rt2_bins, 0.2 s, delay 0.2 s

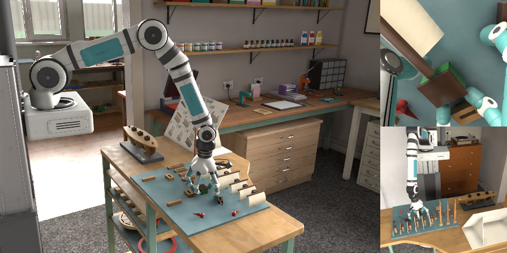R 574 -113 31, 0 9 -100, -100 -3 0, 52, tips 0 -35 147, 69 -22 148, 20 27 146, -20 27 146, -69 -22 148. Base. Camera -27 -1207 703, 42 85 -31, 90 -44 2

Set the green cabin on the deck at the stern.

0 128 128 128 128 128 128 179 128 133 129 128 128 128 126 125 129 130 125 129 129 128 127 128 128 128
